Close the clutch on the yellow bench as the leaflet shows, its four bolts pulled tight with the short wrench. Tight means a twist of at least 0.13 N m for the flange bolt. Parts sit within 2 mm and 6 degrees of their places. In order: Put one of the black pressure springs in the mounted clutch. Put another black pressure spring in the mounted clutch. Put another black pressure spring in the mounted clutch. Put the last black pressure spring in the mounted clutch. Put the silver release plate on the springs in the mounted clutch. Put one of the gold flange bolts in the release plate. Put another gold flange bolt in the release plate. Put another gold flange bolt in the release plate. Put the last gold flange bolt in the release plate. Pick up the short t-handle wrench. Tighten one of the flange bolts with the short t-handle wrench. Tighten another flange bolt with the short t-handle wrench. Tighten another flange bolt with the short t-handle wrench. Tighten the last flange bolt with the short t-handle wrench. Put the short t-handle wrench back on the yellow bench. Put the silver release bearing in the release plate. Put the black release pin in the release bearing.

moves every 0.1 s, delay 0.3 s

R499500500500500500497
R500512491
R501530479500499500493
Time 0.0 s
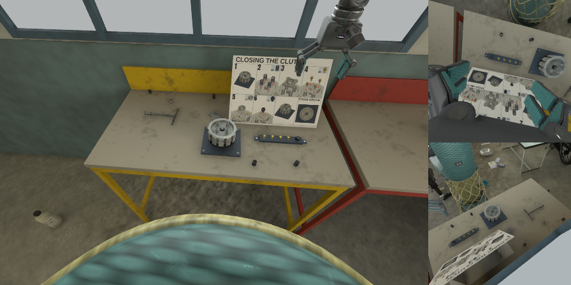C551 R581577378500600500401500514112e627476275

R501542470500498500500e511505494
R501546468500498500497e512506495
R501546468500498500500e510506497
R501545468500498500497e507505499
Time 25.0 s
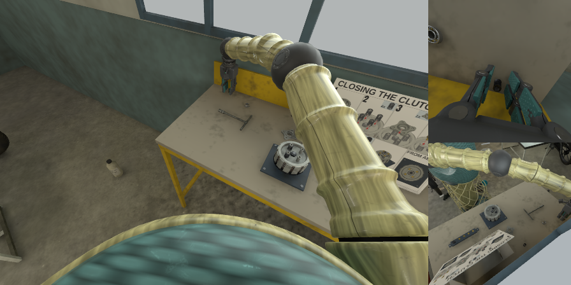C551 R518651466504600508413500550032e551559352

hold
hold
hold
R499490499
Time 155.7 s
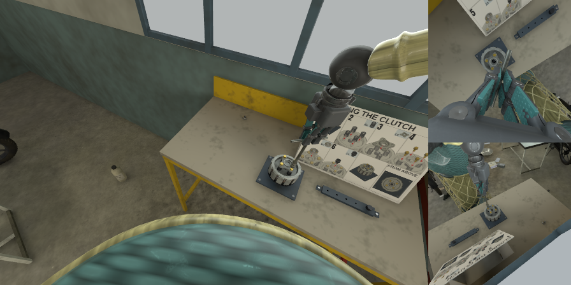C551 R576608338502600502515501401008e643485265

R489504504506495494500
R495503502
R497501501
hold
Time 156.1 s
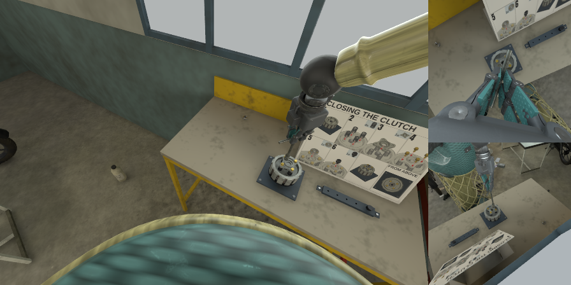C551 R566610342516597517531511406008e626474272

hold
hold
hold
R501502499503499499500
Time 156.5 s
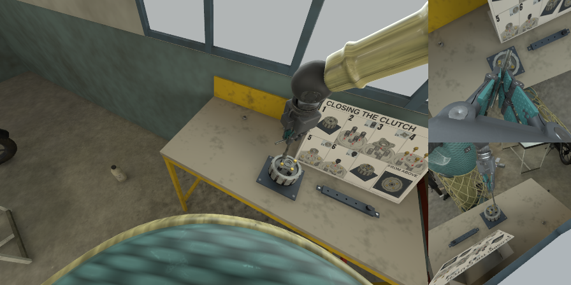C551 R564611342518596520534513407008e621472275

R502504498505499498500
R501502499
R501500501
R502499502
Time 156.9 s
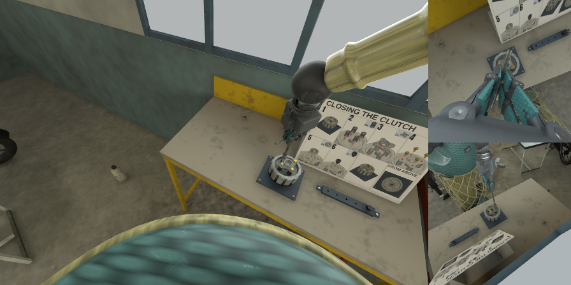C551 R564611343518596520534513407008e620472274

R502499502
R501499501
R501500501500499499500
R501500501499493498500e505503501
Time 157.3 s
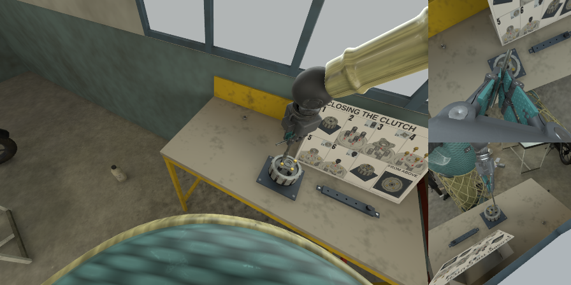C551 R565612342519595524535516408008e619471274

R501500501499490497500
R501500501500498499500
R501501501502509502500
R500501501503515502500
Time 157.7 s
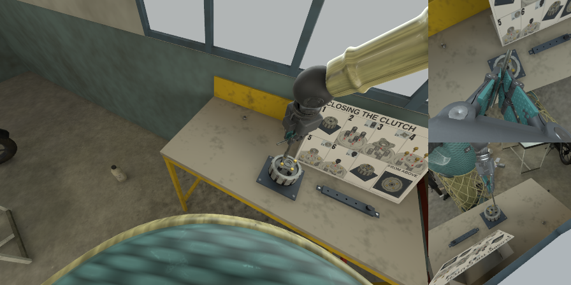C551 R566612343519595524537515408008e620472275

R500501501503514502500
R501501502500503501500e503503501
R502501502497492499500e512508501
R504502503497492500500
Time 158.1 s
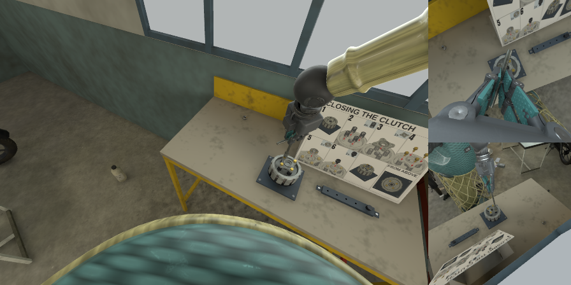C551 R566612344519595524534516407008e619472275

R505502504497497502500
R505502506496499503500
R506503507494500504500
R507503509494500505500
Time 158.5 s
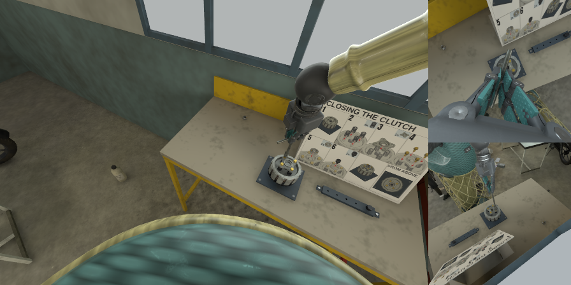C551 R567612344517596522534515407008e623474274

R508504510493500506500
R509505510493500506500
R509507509493500506500
R507507507494500504500
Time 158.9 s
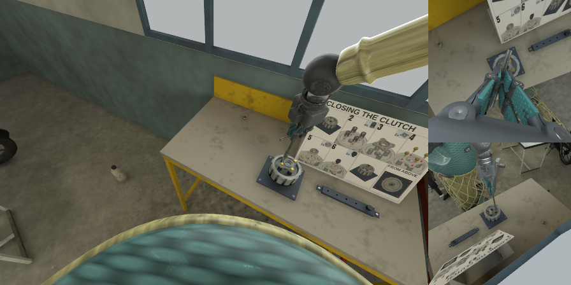C551 R569611347511598515534510406008e631479274

R505508505496500503500
hold
hold
hold
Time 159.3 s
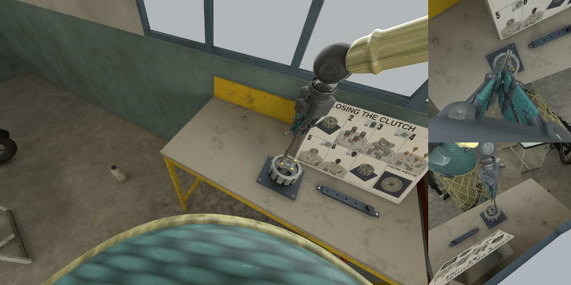C551 R573611351503600505533504406008e640487275

R500499500
R501492500499496500500
R500491500499477500500e515512496
R499494499500457500500e525524498
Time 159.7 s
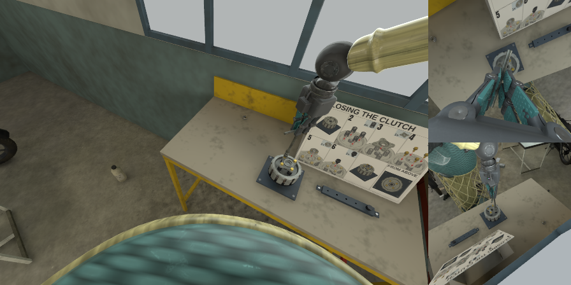C551 R573611352502600504533503406008e641488275

R500499500500448500500e526528499
R500500500501449500500
R502501493505463500500
R504501483510480502500
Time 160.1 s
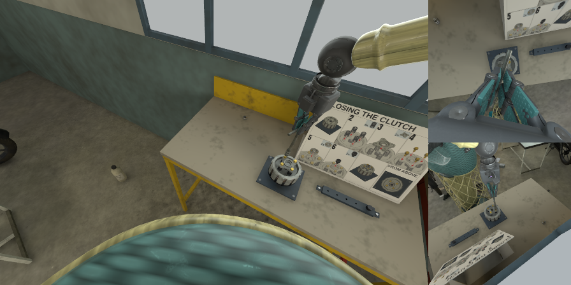C551 R573608352501600503563502422008e647493274

R506500478513488503500e531519462
R507501478513490503500e531523461
R506504483511491503500
R503506488508493502500
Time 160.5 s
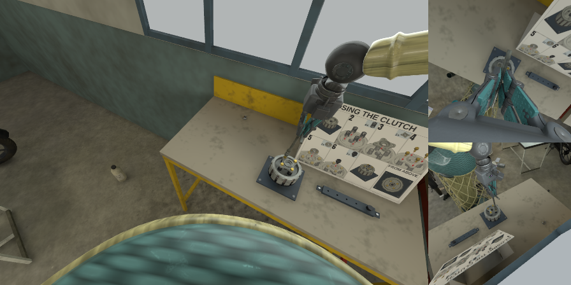C551 R574609348497599511594507468008e657501267

R501503493505496501500
R500501496
hold
hold
